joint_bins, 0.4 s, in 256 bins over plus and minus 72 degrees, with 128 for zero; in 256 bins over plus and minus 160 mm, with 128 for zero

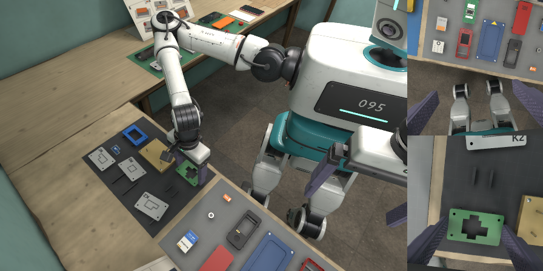R joints 21 98 -34 132 -93 76 -121, 293 -384 21, 0 -1 -100, -35 -94 1, 91. L joints 121 9 -85 87 121 -100 82, 372 -17 286, 0 0 -100, 0 -100 0, 128. Torso joints 317. Base. Camera 618 -199 681, -57 -24 -78, -38 92 0

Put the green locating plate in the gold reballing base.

133 140 126 126 140 123 118 172 128 128 128 128 128 128 128 255 128 128 128 128
